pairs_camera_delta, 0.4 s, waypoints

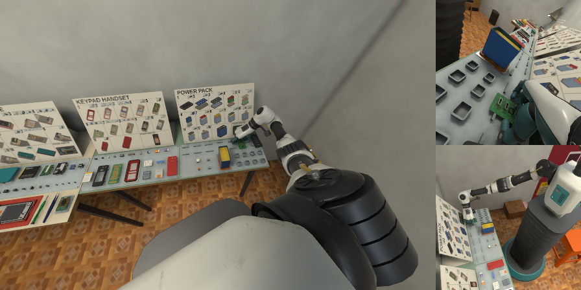R 136 -7 862, 0 60 80, -98 15 -11, 30, tips 16 16 107, 16 78 107, 6 44 74, -10 40 66, -21 39 59. Base. Head -29 54. Camera 1506, 0 -57 -82

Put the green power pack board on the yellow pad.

position x=-4 y=+2 z=+0 grip=-1 thumb thumb_x=+0 thumb_y=+0 thumb_z=+0 index index_x=+0 index_y=+0 index_z=+0 middle middle_x=+0 middle_y=+0 middle_z=+0 ring ring_x=+0 ring_y=+0 ring_z=+0 little little_x=+0 little_y=-1 little_z=+0 | base forward=+0 left=+0 turn_left=+0.0 | head pan=+0.2 tilt=+0.0
